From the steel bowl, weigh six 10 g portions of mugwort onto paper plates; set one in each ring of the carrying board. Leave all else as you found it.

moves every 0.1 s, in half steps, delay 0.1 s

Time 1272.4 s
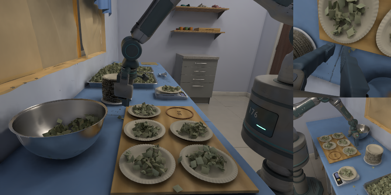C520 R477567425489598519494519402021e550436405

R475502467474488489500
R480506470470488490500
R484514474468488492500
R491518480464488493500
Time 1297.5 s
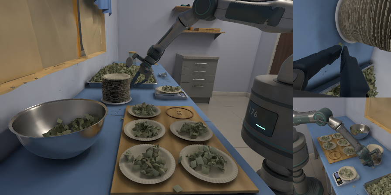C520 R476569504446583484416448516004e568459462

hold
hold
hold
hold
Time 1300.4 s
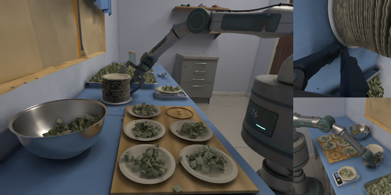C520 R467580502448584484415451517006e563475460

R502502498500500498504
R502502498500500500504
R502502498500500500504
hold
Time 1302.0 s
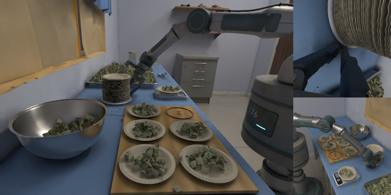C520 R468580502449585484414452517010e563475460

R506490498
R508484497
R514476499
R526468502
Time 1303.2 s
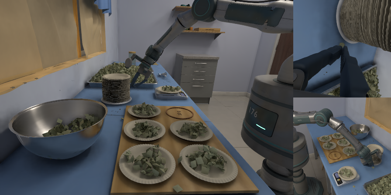C520 R476570504449585484414452517002e567461461

hold
R490506497500500502500
R475516494500500504495
R467524492
R466520494500502504500
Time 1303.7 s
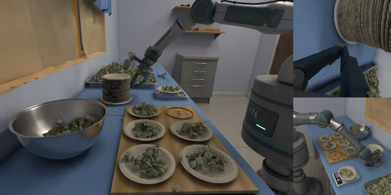C520 R473572504448584484415451517000e566463461

R468518494500502504500
R470518494
R482518495500500504500
R494516496
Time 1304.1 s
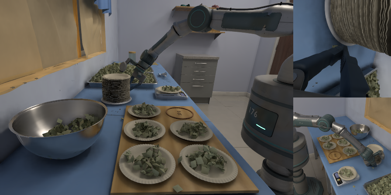C520 R466577503447583484415450518000e563472460

R502514498
R504512498
R512508497502504500500
R518500499504506500500
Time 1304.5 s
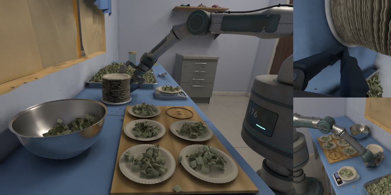C520 R466580503446583484416449518000e563476460

R526496496504506500500
R526496496504506500500
R526496495504506500500
R526498495504508500500
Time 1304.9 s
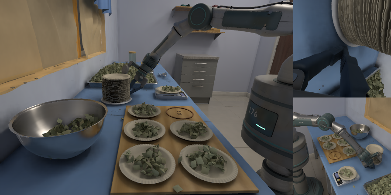C520 R470581502446583489417448520000e564470460

R526498497505508495500
R528498496507508493500
R530498496509508491500
R532498495509510490500
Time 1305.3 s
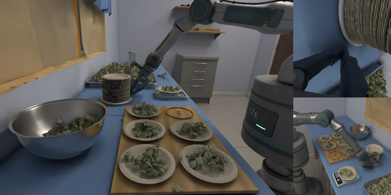C520 R475581502447585495417449522000e564464459

R531498494508510490500
R529496494508510490500
R529496493508510488500
R527496493505512488500
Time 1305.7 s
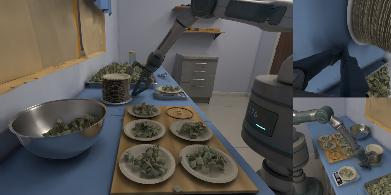C520 R481581502453588504415454525000e564457457

R527498493505512488500
R527498492505512488500
R527496492506512486500
R527496491506512487500
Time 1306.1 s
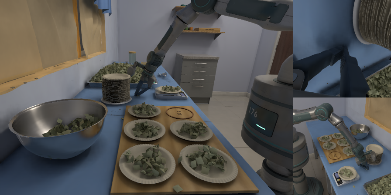C520 R486581501460591510414459531000e564453454

R519496493504508492500
hold
hold
hold
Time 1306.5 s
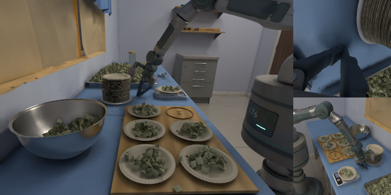C520 R488581500465593514414463534000e563451452

hold
hold
hold
hold
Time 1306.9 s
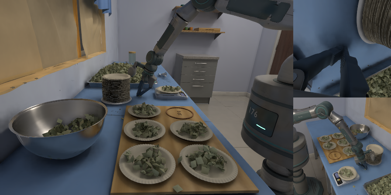C520 R488581500465593514414463534000e563451452

R510498494499508498500
R521498487498516494500
R528496484497520493500
R529496482497522493510
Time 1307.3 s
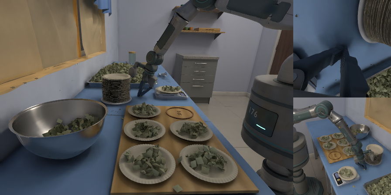C520 R491581498468594515416465540000e563450451

R529498478496522493506
R529498475495524491507
R531496474495524491500
R532496472496524491500
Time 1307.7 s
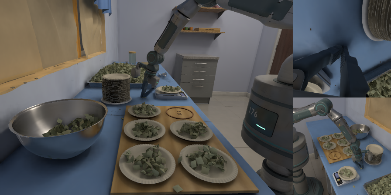C520 R496581494476596517421471554004e563447449

R529498472496520491500
R523498471495516494504
R520498475495514494500
R521496476496512496503
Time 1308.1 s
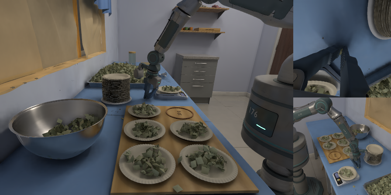C520 R501581489482597516428476565006e562444446

R521496475496510496500
R520496475496510496500
R521498476494504494500
R519496477496496496503
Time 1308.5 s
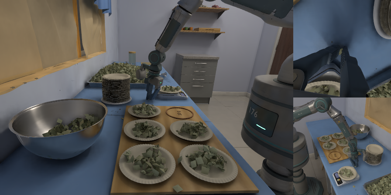C520 R505581484487598514432480571008e562442444

R522498477496492496500
R522498477496492496500
R521498479496492496500
R521496479497490497500
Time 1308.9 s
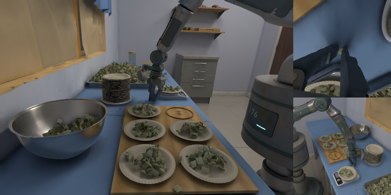C520 R509581480489599511428485568011e563440444

R522496479497484497500
R523496481497476497504
R525498483497472497500
R526498485498472497504
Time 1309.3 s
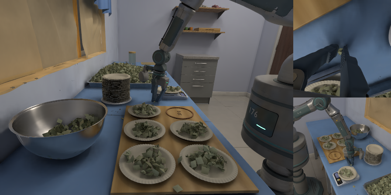C520 R513581477490599508420487559015e564438443

R526498484498472497500
R525496484498472497500
R524498486499474498500
R524496490499476498500
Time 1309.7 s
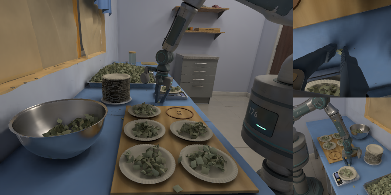C520 R518581474491599505410490542016e565436443

R525498493499478498503
R524498495499478496500
R523498494497478497500
R521496493497478499500
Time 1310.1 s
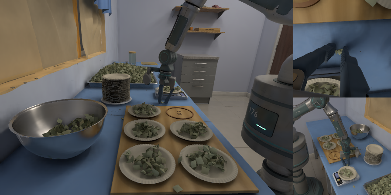C520 R522581473492600503404492527019e567434444

R523496494499478498500
R523498495500480498500
R516498497500486498500
hold
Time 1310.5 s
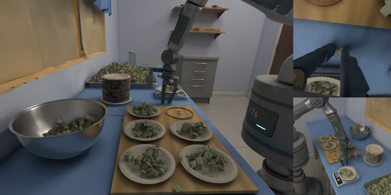C520 R527581472493600501401493513019e568433445

hold
hold
hold
hold
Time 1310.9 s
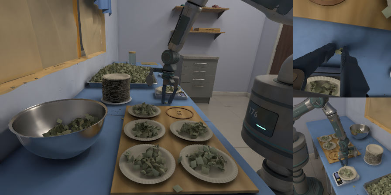C520 R527581472493600501401493512019e568433445

hold
hold
R514496498500492500500
R528496497500482500500
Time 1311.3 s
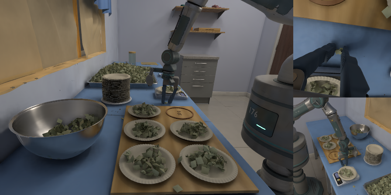C520 R527581472493600501401493512019e568433445

R536498498500476500500
R538498497500476500500
R540498499
R544498499500494500500
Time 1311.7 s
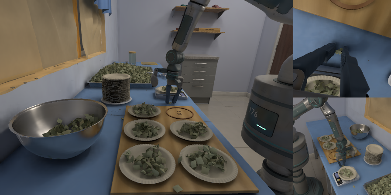C520 R533581472494600500400494496019e571432447

R546498500
R544496500
R546496502
R546498500
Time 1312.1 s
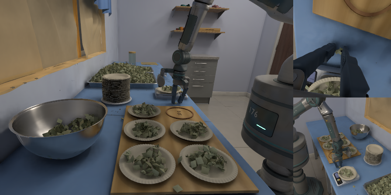C520 R542581472493600500400493495019e574429449

R546498500
R546498500
R546498500
R546498500
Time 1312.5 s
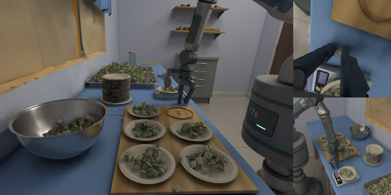C520 R551581473493600500400493495019e578427451

R546498498
R544498500500500500503
R536498500
R526498499500500500505
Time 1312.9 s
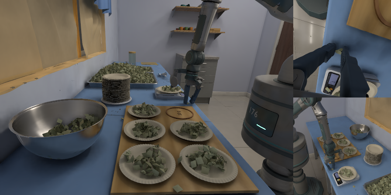C520 R559581473493600500400493495019e582426454

R520498499
R518498499
R514498499
hold
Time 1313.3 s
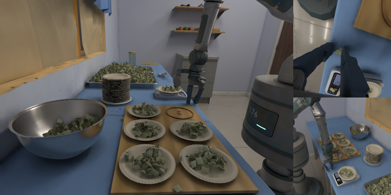C520 R563581473493600500400493495024e584425455

hold
hold
hold
hold
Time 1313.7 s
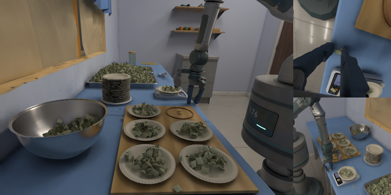C520 R564581473494600500400494495024e585425455

hold
hold
R504496498500500502507
R504496500500500506512
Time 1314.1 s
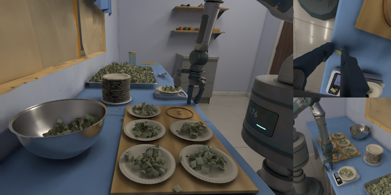C520 R564581473494600500400494495024e585425455

R504496500500502508500
R502498500500500508500
R502498498500500508500
R502498498500500508500
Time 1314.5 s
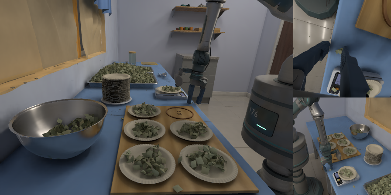C520 R564581474489599499401489495036e586425456

R502498498500500508500
R500498498502500508500
R500498498502500508500
R502498498500500508500
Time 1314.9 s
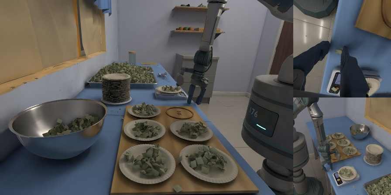C520 R564581474484599499401484496036e588425458

R502498498500500510500
R502498498500500510500
R502498498502500512500
R500498498500500512500
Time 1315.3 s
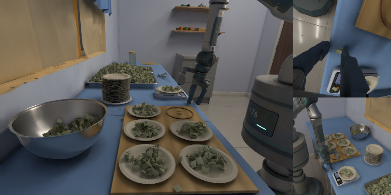C520 R564581474478598499403478496036e590425459

R502498498499500514500
R502498500499500516500
R502498498499500520500
R504498498499500522495
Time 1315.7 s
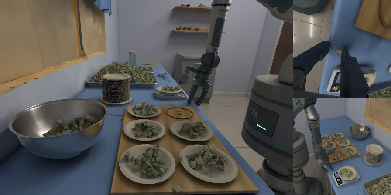C520 R564581474468595498405468496036e593426462

R508498500501500522500
R512496500501500524489
R512496500499500526500
R508494500499500528496
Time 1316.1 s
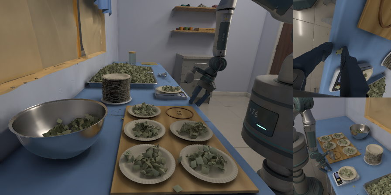C520 R566581474454589498411454496027e598429468

R508496500499500528500
R506496498499500528500
R506498498499500528500
R504498496499500528500
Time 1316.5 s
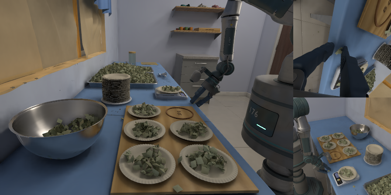C520 R567581474438579497422438496024e607435476

R504498498499500528500
R504498498499500528500
R504498498499500518500
R504498498500500508500
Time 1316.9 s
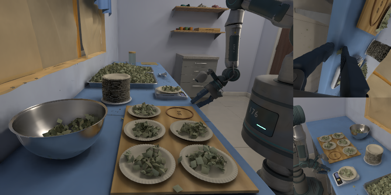C520 R567581474425566497434425497024e614443483

hold
hold
hold
hold
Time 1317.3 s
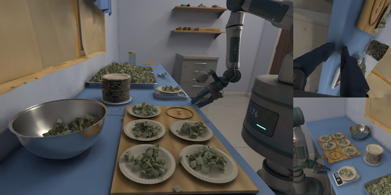C520 R568581474424565497436424497024e616445484

hold
hold
R502498498500500502496
R504498500500500506500
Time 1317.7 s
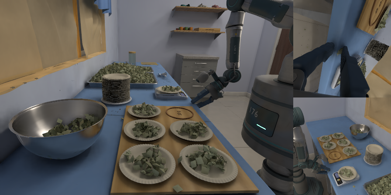C520 R568581474424565497435424497024e616445484

R506498500500500512493
R506496500500500512500
R506496498500500512495
R506498498
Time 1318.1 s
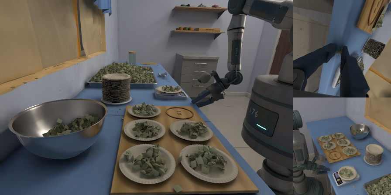C520 R568581474420560496440420497015e619449486

R504498498500500504497
R504498500
hold
R504498498
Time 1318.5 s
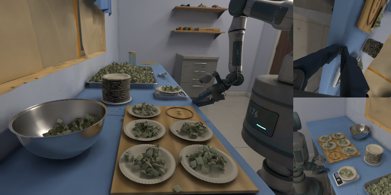C520 R569581474418557496443418497010e621450487

hold
hold
hold
hold
hold
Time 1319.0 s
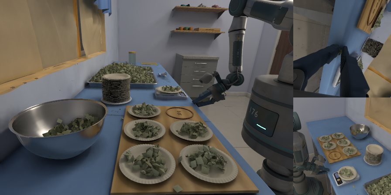C520 R569581474418557496443418497010e621450488

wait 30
R504496500
R506496500500500500503
R506498498500500500503
R504498498500500500503
R502498498500500500503
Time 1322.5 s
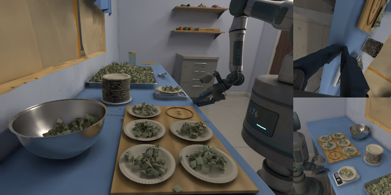C520 R570581474418558496443418497010e622450488

R502496498502500500495
hold
hold
hold
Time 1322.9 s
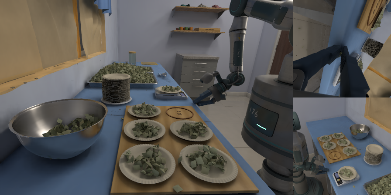C520 R570581474418558497442418497006e622450488

hold
hold
hold
R502498498500500500504
R502498498500500500504
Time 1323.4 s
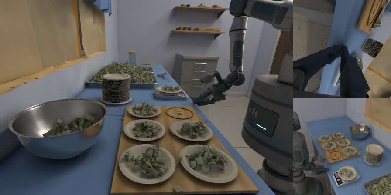C520 R570581474418558497442418497006e622450488

hold
R502498500500500500497
hold
hold
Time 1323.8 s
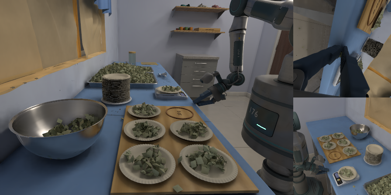C520 R570581474418558497442418497002e622450488

hold
hold
hold
hold
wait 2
